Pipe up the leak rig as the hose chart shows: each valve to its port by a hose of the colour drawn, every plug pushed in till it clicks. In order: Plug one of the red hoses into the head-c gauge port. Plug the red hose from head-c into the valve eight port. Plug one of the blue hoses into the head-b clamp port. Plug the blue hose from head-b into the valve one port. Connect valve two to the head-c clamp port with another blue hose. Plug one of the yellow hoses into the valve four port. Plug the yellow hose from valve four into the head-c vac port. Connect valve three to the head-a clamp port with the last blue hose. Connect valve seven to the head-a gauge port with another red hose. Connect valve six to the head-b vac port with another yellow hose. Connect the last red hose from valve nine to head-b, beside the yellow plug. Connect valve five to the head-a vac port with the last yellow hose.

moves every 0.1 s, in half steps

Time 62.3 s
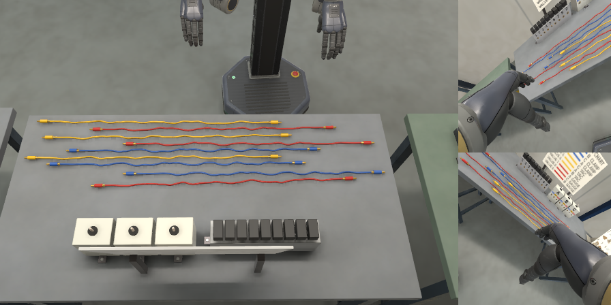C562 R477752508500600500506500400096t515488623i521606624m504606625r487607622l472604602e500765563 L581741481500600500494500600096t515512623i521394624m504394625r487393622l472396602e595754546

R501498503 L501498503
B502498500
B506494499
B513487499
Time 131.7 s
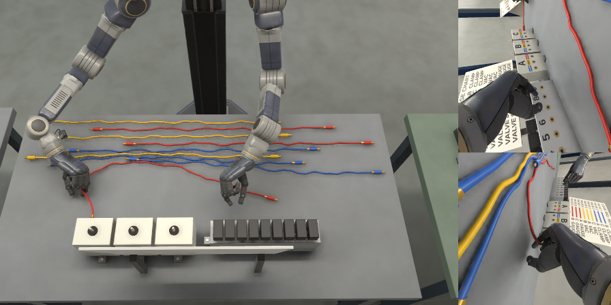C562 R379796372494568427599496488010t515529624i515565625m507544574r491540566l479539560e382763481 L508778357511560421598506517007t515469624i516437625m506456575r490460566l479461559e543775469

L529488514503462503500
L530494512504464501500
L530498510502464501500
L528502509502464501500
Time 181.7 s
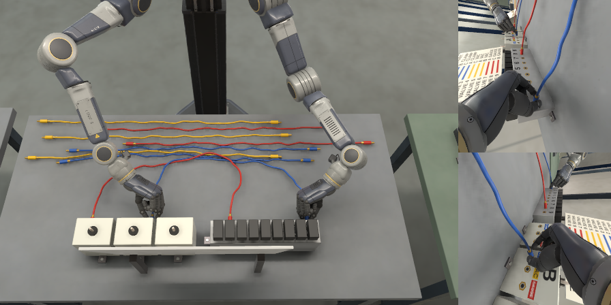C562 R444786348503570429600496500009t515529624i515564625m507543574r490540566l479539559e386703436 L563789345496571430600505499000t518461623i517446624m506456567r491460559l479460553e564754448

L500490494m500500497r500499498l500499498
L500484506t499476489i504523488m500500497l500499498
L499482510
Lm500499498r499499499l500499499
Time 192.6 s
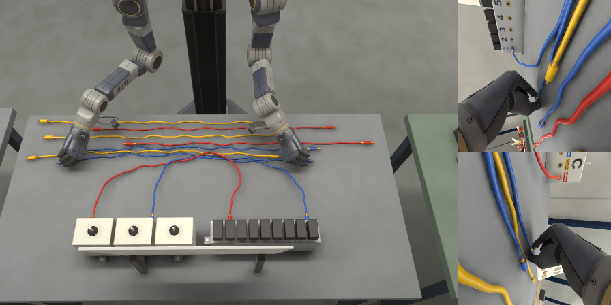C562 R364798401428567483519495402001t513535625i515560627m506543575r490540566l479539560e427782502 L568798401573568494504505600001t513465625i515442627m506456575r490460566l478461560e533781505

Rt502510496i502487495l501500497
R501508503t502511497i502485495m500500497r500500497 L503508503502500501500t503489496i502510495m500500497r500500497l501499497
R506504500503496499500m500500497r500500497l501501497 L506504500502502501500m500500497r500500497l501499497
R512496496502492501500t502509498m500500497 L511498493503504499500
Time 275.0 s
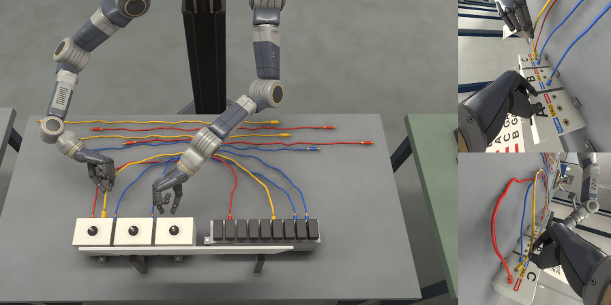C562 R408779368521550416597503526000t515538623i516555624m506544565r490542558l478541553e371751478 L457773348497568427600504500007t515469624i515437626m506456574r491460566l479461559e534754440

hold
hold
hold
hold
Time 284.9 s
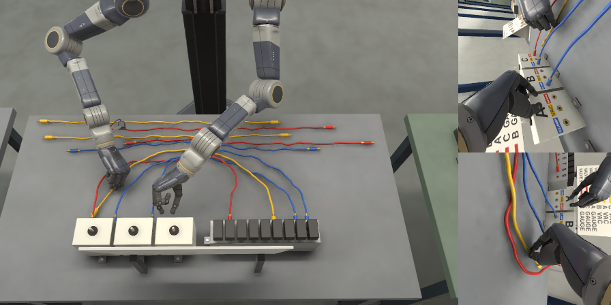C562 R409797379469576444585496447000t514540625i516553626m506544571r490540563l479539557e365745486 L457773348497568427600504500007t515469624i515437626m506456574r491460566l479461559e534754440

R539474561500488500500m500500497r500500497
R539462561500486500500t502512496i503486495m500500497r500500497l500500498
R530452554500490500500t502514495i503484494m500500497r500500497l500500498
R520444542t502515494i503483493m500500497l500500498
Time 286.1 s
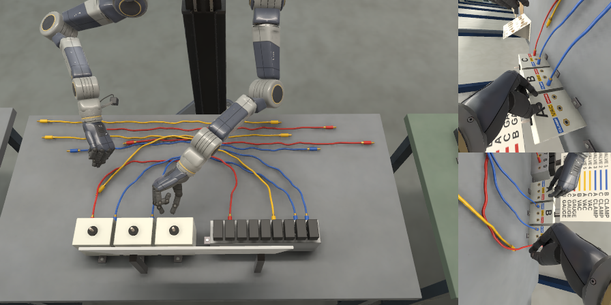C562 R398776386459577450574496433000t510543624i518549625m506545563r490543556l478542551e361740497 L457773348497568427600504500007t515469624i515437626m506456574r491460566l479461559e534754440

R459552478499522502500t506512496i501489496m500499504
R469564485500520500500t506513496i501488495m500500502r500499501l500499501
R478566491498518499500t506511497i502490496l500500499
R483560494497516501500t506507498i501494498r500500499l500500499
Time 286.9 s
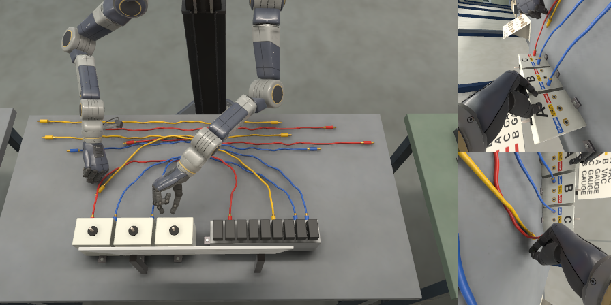C562 R389796382451577459560495420000t509543624i517549625m506545565r490542558l478541553e372756497 L458773348497568427600504500007t515469624i515437626m506456574r491460566l479461559e534754440

R501500503499500502500m500499506r500499505l501499504
Rt506502500i499500500m500499506r500499505l500499505
Rt506507498i501495498m500500504l500499503
Rt505508498i501493498m500500501r500500501l500500501
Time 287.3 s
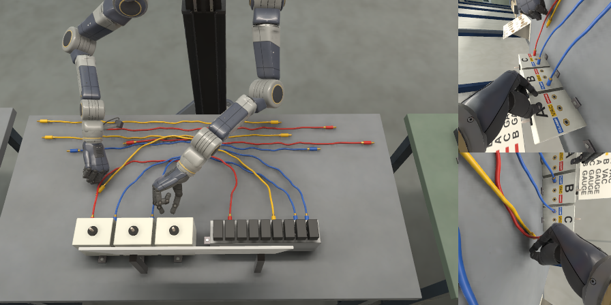C562 R389796383450576458560496420000t510542624i517550625m506543572r490540564l479539558e372756497 L458773348497568427600504500007t515469624i515437626m506456574r491460566l479461559e534754440

Rt506513496i502488496m500500498r500501498l500501498
Rt506515494i502486494m500500497r500500497l501501497
Rt506508498i501493498m500500497r500500497
Rt506500501i500503501m500500499r500500499l500500499
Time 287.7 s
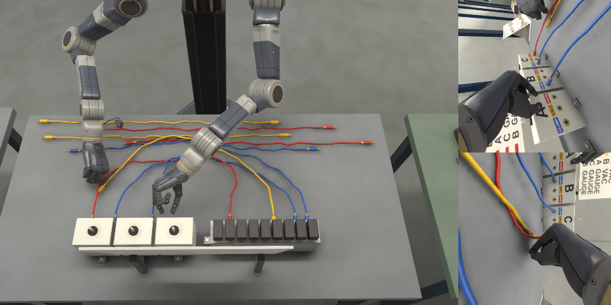C562 R389796383451576458560496420000t509542624i517547624m506543569r490541561l479540555e372756497 L458773348497568427600504500007t515469624i515437626m506456574r491460566l479461559e534754440

Rm500500502r500500502l500499502
Rt506502500m500500504r500500503l500499503
Rm500500504r500500504l500499503
Rr500500503l500500502
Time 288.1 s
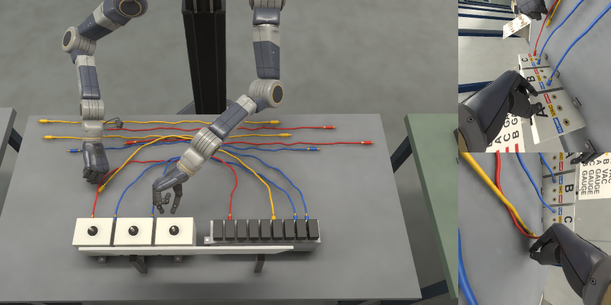C562 R389796382451576458560496420000t511541625i517550625m506543573r490541564l479539558e372756497 L458773348497568427600504500007t515469624i515437626m506456574r491460566l479461559e534754440

Ri499500500m500500502
Rt504503500
Rt505508498i501495498m500501500
Rt505511497i501491497m500500497r500500498l501500498
Rt505512496i501490496r500500497
Rt506513496i502489496m500500497l501500497
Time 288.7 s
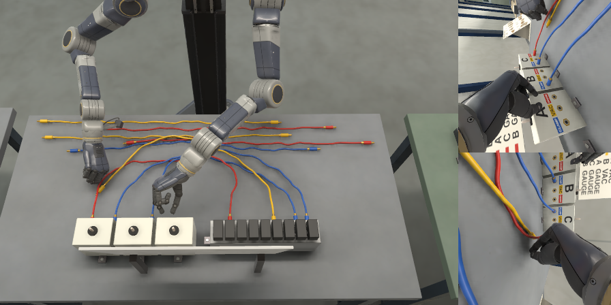C562 R389796383451576458560496420000t510543624i517550625m506544572r490541565l479539558e372756497 L458773348497568427600504500007t515469624i515437626m506456574r491460566l479461559e534754440

Rt506510497i502491497m500500497r500500497
Rt506510497m500500497r500500497l500500498
Rt505500500i499501500r500501498l500501499
Rm500500502r500500501l500500501
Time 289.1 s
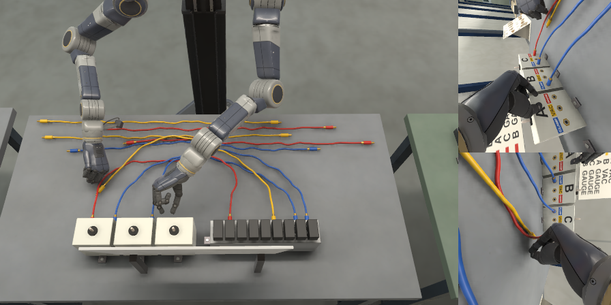C562 R389796383451576458560496420000t510542624i518549625m506544568r490541561l479540555e372756497 L458773348497568427600504500007t515469624i515437626m506456574r491460566l479461559e534754440

Rm500500504r500500503l500500503
Rm500500504r500499504l500499503
R501492503t504502500i499503501r500500502
R501484503t505497500i499507501m500500502r500500502l500500502
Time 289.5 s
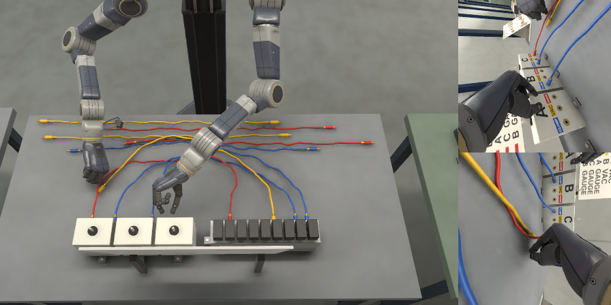C562 R389796383451576458560496420000t510540625i517549625m506543572r491540564l479539558e372756497 L458773348497568427600504500007t515469624i515437626m506456574r491460566l479461559e534754440

R504472501499496502500t504492500i498512501
R511458497497488501500t504491500i499512500
R519456494497480503500i499509499m500500501
R526468492494476504500
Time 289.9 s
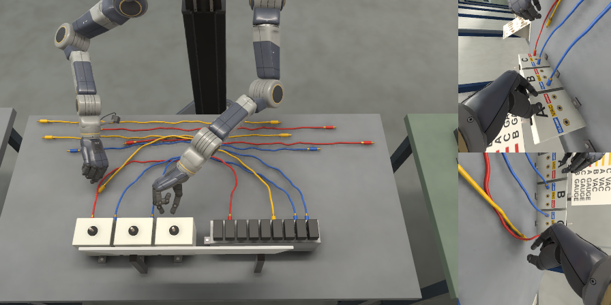C562 R391788381453575453567496426005t515532625i516561625m506543574r490540566l479539559e367750496 L458773348497568427600504500007t515469624i515437626m506456574r491460566l479461559e534754440

R531484489494474506500
R535494489494472506500e474456477
R534498486494472506500
R532500487494476504500
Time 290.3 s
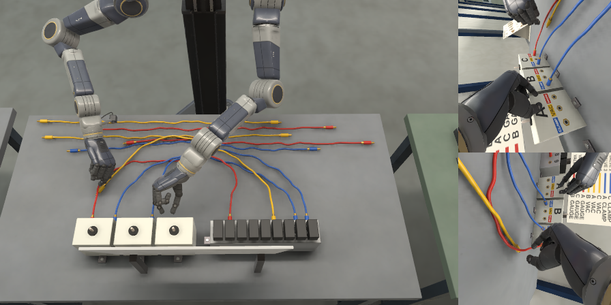C562 R398786378460570441581496441007t515531625i515563625m506544574r490540566l479539559e362741491 L458773348497568427600504500007t515469624i515437626m506456574r491460566l479461559e534754440

R527500490495480503500
R521500494497486503500
R514498496497494501500
hold
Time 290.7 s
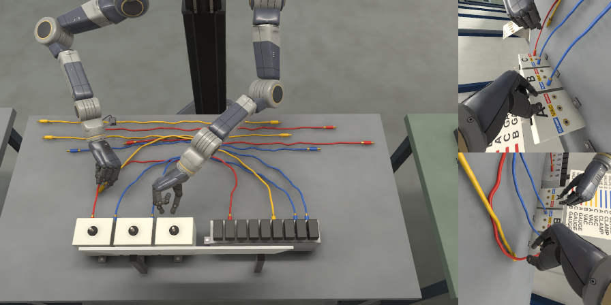C562 R403787376466568435586496450007t515531625i515563625m506543574r490540566l479539559e361737487 L457773348497568427600504500007t515469624i515437626m506456574r491460566l479461559e534754440

hold
hold
Re504510501
Re516536509
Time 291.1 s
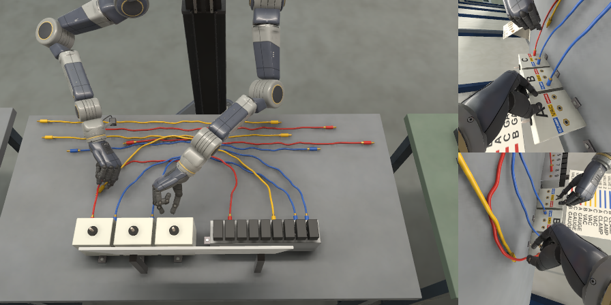C562 R403786376466568435586496450007t515531625i515563625m506544574r490540566l479539559e361738488 L457773348497568427600504500007t515469624i515437626m506456574r491460566l479461559e534755440

Re528558518
Re538566519
Re545568517
Re551568513
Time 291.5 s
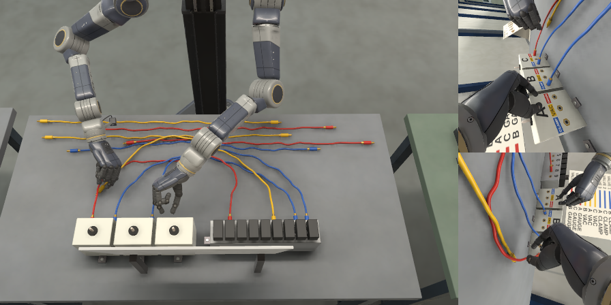C562 R403786376466568435586496450007t515531625i515563625m506544574r490540566l479539559e368751492 L458772348497568427600504500007t515469624i515437626m506456574r491460566l479461559e534754440

Re556568508
Re564564504
Re567560501
Re569554496
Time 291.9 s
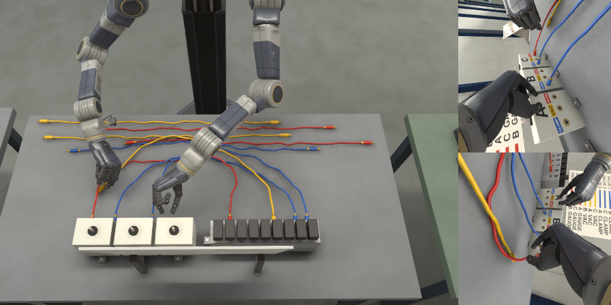C562 R403787376466568435586496450007t515531625i515563625m506543574r490540566l479539559e382765494 L458773348497568427600504500007t515469624i515437626m506456574r491460566l479461559e534754440

Re570548492
Re569540489
Re563532487
Re546520490
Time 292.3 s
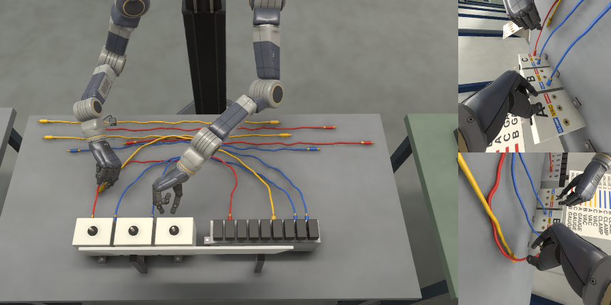C562 R403787376466568435586496450007t515531625i515563625m506544574r490540566l479539559e397774493 L458773348497568427600504500007t515469624i515437626m506456574r491460566l479461559e534754440

hold
hold
R504500495
R508500484
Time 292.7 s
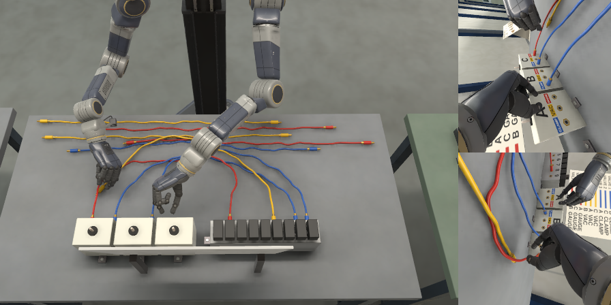C562 R403787375466568435586496450007t515531625i515563625m506544574r490540566l479539559e399775492 L457773348497568427600504500007t515469624i515437626m506456574r491460566l479461559e534754440

R511504468500502500500
R515510456499504502500
R516522459499504502500
R510530470
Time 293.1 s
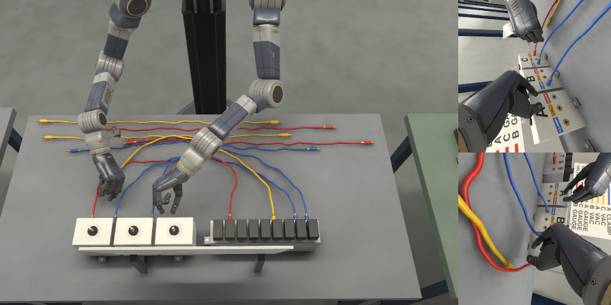C562 R406791366464568437585497448007t515531625i515563625m506544574r490540566l479539559e396773485 L458773348497568427600504500007t515469624i515437626m506456574r491460566l479461559e534754440

R491528495498502499500
R471522518
R458512530500500500500
R456502530
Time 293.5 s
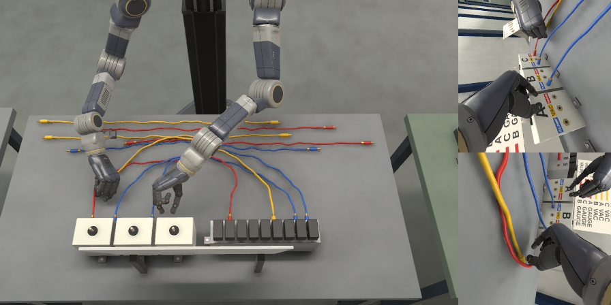C562 R399795369464568436585496447006t515531625i515563625m506544574r490540566l479539559e397774488 L458772348497568427600504500007t515469624i515437626m506456574r491460566l479461559e534754440

R465498522t500499499
R480500516t500498500
R499502521t500497500
R514502528t500496501
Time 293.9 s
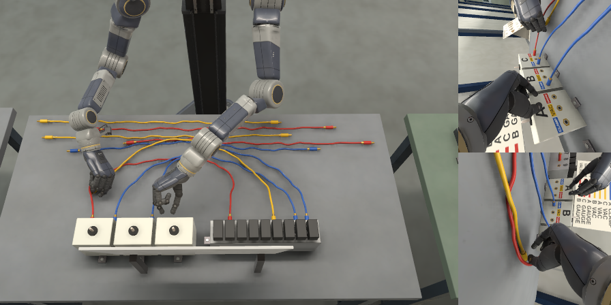C562 R396795373464568436585496448005t513532624i515563625m506544574r490540566l479539559e398775491 L458773348497568427600504500007t515469624i515437626m506456574r491460566l479461559e534754440

R520504530t501495501
R516508527
R511514518t503496501
R507516511t506497501
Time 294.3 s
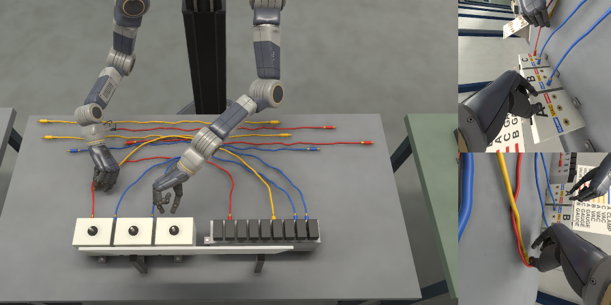C562 R399796377463567436585496447008t508530624i515563625m506544574r490540566l479539559e404777495 L458772348497568427600504500007t515469624i515437626m506456574r491460566l479461559e534754440

R504518506t508497501
R503518503t511498501
R501516503t514498501
Rt516498501
Rt518498501
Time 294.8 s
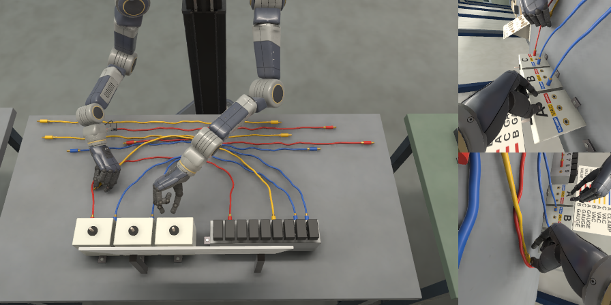C562 R399797377463567436585497447008t506530623i515563625m506544574r490540566l479539559e405778496 L458772348497568427600504500007t515469624i515437626m506456574r491460566l479461559e534754440

Rt520498502
Rt521498502
R503510503t523499501
R503508503t524499501
R503508503t524499500
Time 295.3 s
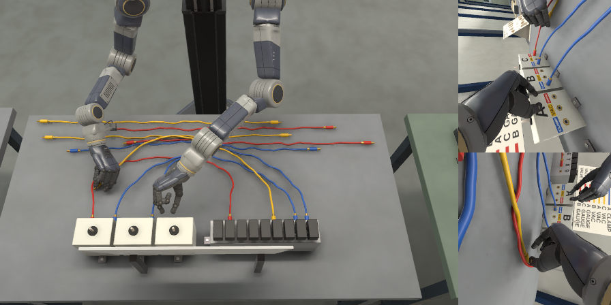C562 R399796377462567436585497447008t509530624i515563625m506544574r490540566l479539559e405778496 L458773348497568427600504500007t515469624i515437626m506456574r491460566l479461559e534754440

Rt524499500
Rt523499500
Rt522499500
hold
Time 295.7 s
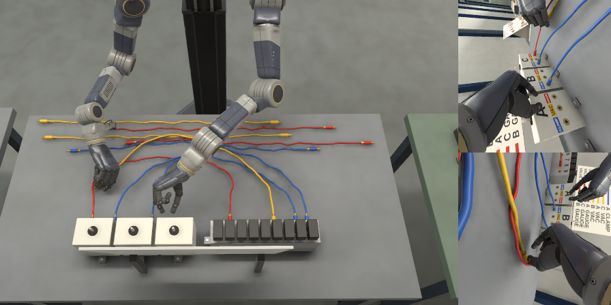C562 R398795377462567436585497447007t515531624i515563625m506544574r490540566l479539559e404778496 L458772348497568427600504500007t515469624i515437626m506456574r491460566l479461559e534754440

hold
R505512504t521496499i500503500
R504506501t521495499
R498506493t520495499
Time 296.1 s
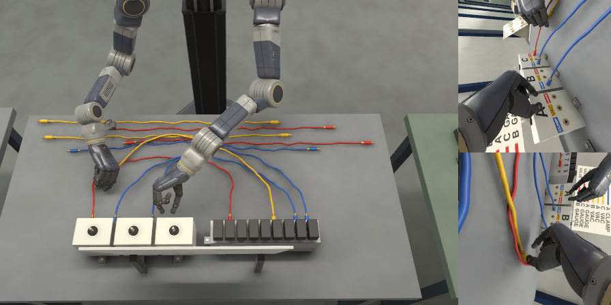C562 R398795377462567436585497447009t518530624i516565625m506544574r490540566l479539559e404777495 L458773348497568427600504500007t515469624i515437626m506456574r491460566l479461559e534754440

R490508486t517495499
R484512480502506494500
R479516474503512492500t512494500
R475524475t507492501
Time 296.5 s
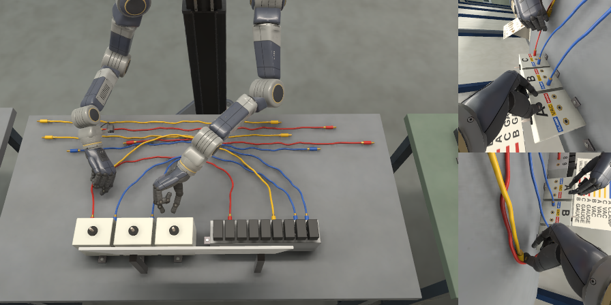C562 R396795373462569438583496444011t529529623i516565625m506543574r490540566l479539559e400776492 L458772348497568427600504500007t515469624i515437626m506456574r491460566l479461559e534754440

R475522481t501494502
R477528492t499493502
R481528500t500492503
R487526502t502490503
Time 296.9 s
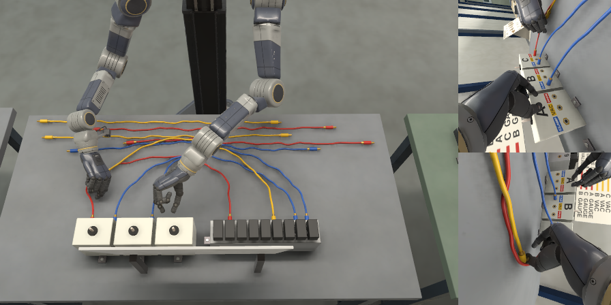C562 R392797371461569438582495443007t520532623i516565625m506543574r490540566l479539559e398774490 L458772349497568427600504500007t515469624i515437626m506456574r491460566l479461559e534754440

Rt502488503
R494518500503500499500t504488503
Rt505488502
Rt506488502
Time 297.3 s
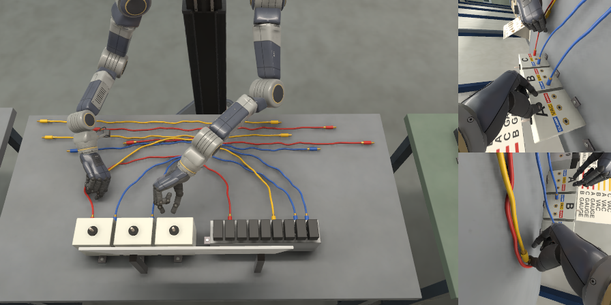C562 R392798371461569439582496443010t514529624i516565625m506543574r490540566l479539559e398775490 L458772348497568427600504500007t515469624i515437626m506456574r491460566l479461559e534754440

Rt507488502
Rt508486501i500503500
R494504500t508486501
R494496500501502498500t509486501
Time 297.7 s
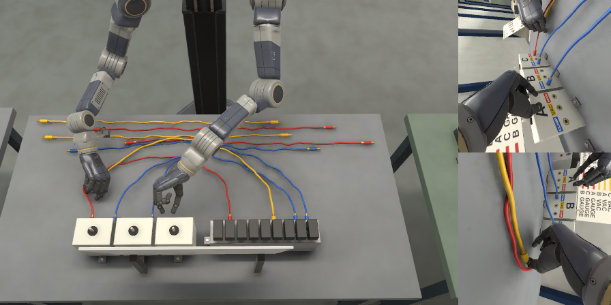C562 R391797371461569439582496443017t514523625i516568625m506543574r490540566l479539559e398774490 L458773348497568427600504500007t515469624i515437626m506456574r491460566l479461559e534754440

R489494494501510498500i499501500
R484498492501518498500
R478502503501514498500t505494500
R476504515t504495500
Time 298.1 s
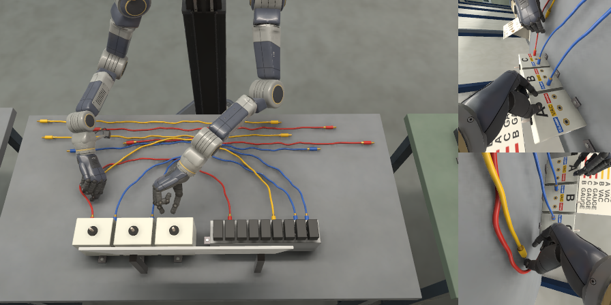C562 R388797371456570443577496436020t518521625i515568625m506543574r490540566l479539559e398775489 L458772348497568427600504500007t515469624i515437626m506456574r491460566l479461559e534754440

R478504520t503496500e499502515
R484502522500502500500t502496501e503502518
R498502525t502496501e511506516
R511502525t501497501
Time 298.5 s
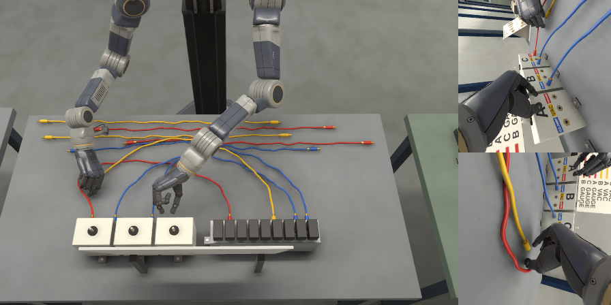C562 R386797375456569443576496436019t517522625i515568625m506543574r490540566l479539559e399775493 L458772348497568427600504500007t515469624i515437626m506456574r491460566l479461559e534754440

R509502516t501498500
R504500508
Rt501500500
Rt501500500
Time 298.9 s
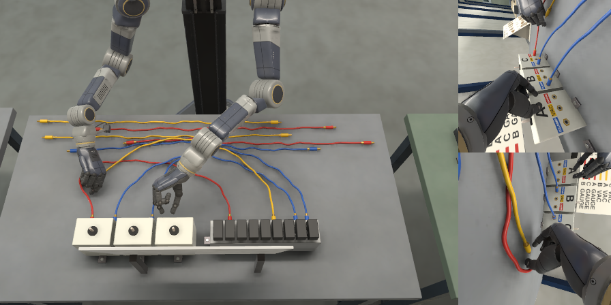C562 R387797377456570443576496435019t516522625i515568625m506543574r490540566l479539559e401776494 L458773348497568427600504500007t515469624i515437626m506456574r491460566l479461559e534754440

Rt501501500
hold
R503500503t500505500i500496500
R510498514498496499500t500505499i501497499
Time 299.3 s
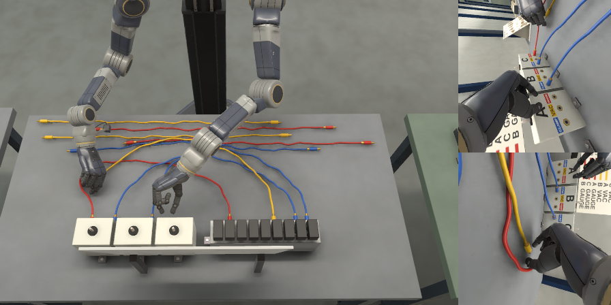C562 R387797377456570444576496435016t516524625i515568625m506543574r490540566l479539559e402777494 L458773348497568427600504500007t515469624i515437626m506456574r491460566l479461559e534754440

R518496527498494499500t500510498i501492498m500500498r500500498l500500499
R522496530t501514496i502488497m500500497r500500497l501500497
R520498528t500513496i501488497m500500497
R515502518i501492498m500500497r500500497l501501497
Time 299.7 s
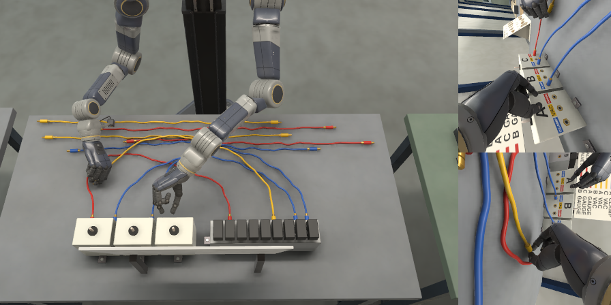C562 R391797382458569442578495437000t516538622i517556623m506543572r491540563l479539557e409779499 L458772348497568427600504500007t515469624i515437626m506456574r491460566l479461559e534754440

R509508509t500502500i500498500m500500497r499500497l501500498
R504510506t500495502i499505502m500500497l500500498
R503512503t501494502m500500497r500501498l500500498
Rt501497502i499502501l500501499
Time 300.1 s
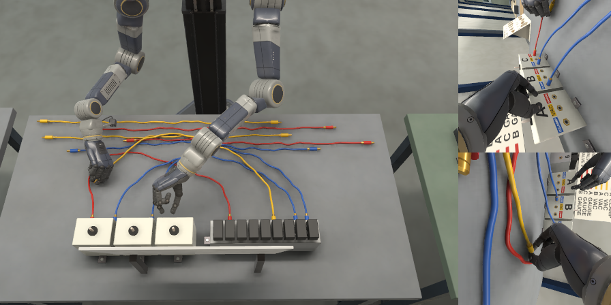C562 R392798383457569441578495437000t514536622i516556623m507544568r490541560l479540554e411780499 L458772348497568427600504500007t515469624i515437626m506456574r491460566l479461559e534754440

R501508503
Rt501498501i499503501m500500501r500500501l500500501
Rm500500502r499500502l500500502
Rt502499501i500501501m500500503
Rt502504500i501497500m500500501
